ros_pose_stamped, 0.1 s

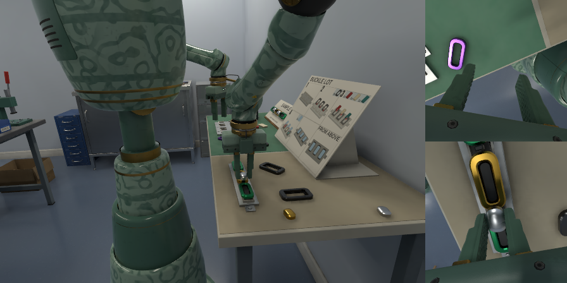R 149 -305 849, -1 0 -100, 77 -63 -1, 22. L 351 -5 933, 0 0 -100, -98 -20 0, 52. Base. Camera -308 -702 1156, 62 71 -33, 74 -67 -5
right_pose: {position: {x: 0.1492, y: -0.3050, z: 0.8492}, orientation: {x: -0.904, y: -0.428, z: 0.003, w: 0.004}}
right_gripper: {position: 0.0216}
left_pose: {position: {x: 0.3509, y: -0.0051, z: 0.9332}, orientation: {x: 0.774, y: -0.633, z: 0.000, w: 0.002}}
left_gripper: {position: 0.0520}
base: {forward: 0.0000, left: 0.0000, turn_left: 0.000}

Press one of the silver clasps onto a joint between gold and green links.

right_pose: {position: {x: 0.1491, y: -0.3048, z: 0.8442}, orientation: {x: -0.904, y: -0.428, z: 0.007, w: 0.003}}
right_gripper: {position: 0.0119}
left_pose: {position: {x: 0.3511, y: -0.0051, z: 0.9331}, orientation: {x: 0.774, y: -0.633, z: 0.000, w: 0.003}}
base: {forward: 0.0000, left: -0.0001, turn_left: 0.000}
